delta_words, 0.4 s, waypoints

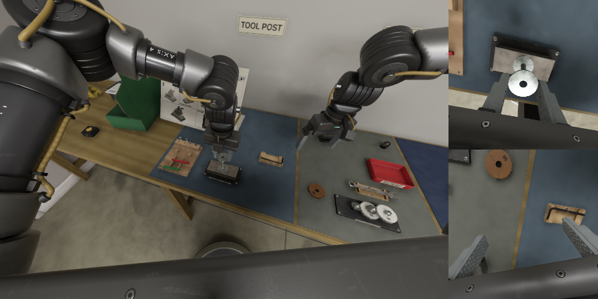R 319 399 340, 0 100 0, -100 0 -7, 110. L -6 440 321, 0 100 0, 95 0 -32, 40. Base. Head -4 51. Camera 558, 0 78 62, 100 0 0

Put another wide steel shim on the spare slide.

R right 0 L right 1 down 14 close 10 B500500500 E500500
